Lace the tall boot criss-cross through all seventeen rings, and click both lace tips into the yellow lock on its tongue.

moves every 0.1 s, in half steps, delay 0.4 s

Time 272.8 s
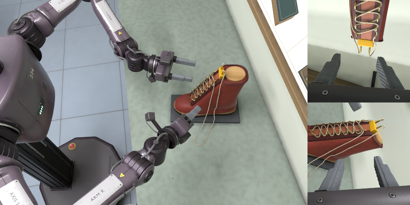C559 R522708368559531575549413497050e429665265 L525705408597507476524500597060e425668490

hold
hold
hold
hold
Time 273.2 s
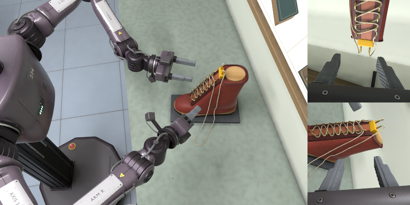C559 R522708368559531575549413497050e429665265 L525705408597507476524500597060e425668490

done
